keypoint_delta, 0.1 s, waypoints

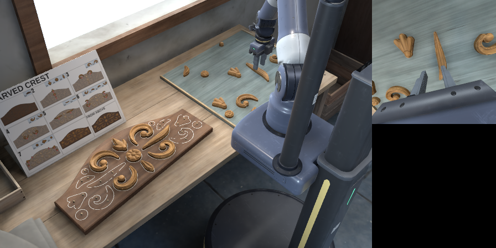R 321 1063 1443, 0 100 -1, 73 1 69, 37. Base. Camera 1136, 0 70 71, 100 0 0

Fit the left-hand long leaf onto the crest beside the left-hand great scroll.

R519510518499500503505500497 B500500500
